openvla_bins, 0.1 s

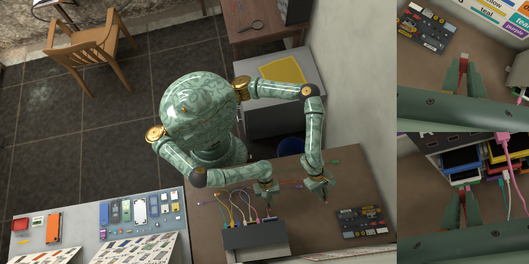R 335 345 1353, 23 87 45, -97 19 12, 11. L 555 288 1259, 41 81 42, -89 46 0, 14. Base. Camera 1577, -18 -37 -91

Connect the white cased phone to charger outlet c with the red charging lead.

130 135 138 128 128 128 1 128 128 128 128 128 128 0 128 128 128
